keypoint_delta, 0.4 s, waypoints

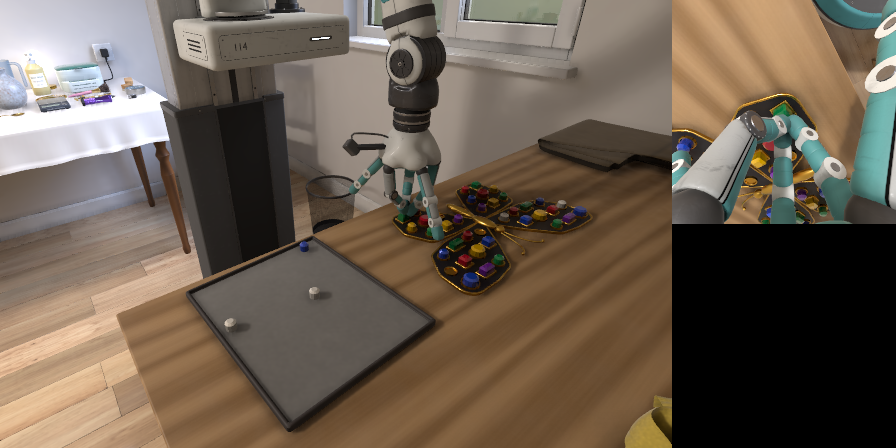R 119 352 639, 1 100 0, 80 0 60, 0, tips 0 -2 144, 106 -34 136, 6 5 150, -6 6 148, -106 -34 135. Camera 385, -1 52 86, 100 2 0

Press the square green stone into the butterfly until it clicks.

R498514500498500501498500501t500502500i497501502m493494496r506494496l501500500
